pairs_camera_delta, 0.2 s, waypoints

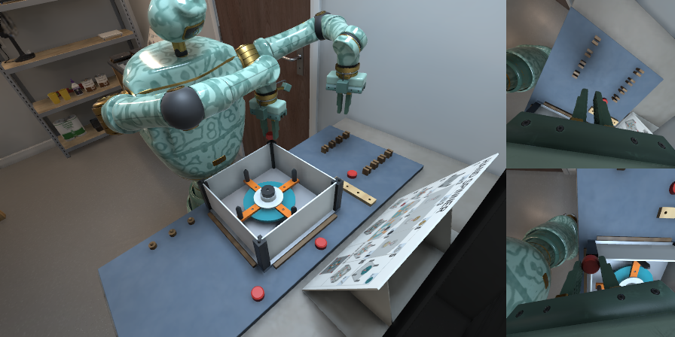R 59 -117 867, 13 76 64, 79 31 -53, 31. L 303 -199 867, 14 75 65, 84 26 -48, 12. Base. Camera 1452, -13 -75 -65

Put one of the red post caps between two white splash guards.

R: position x=+1 y=+2 z=+1 rotation rx=+0.2 ry=+0.7 rz=+0.7 grip=-31 | L: position x=+0 y=+1 z=+0 rotation rx=+0.1 ry=+0.2 rz=+0.1 | base forward=+0 left=+0 turn_left=+0.0
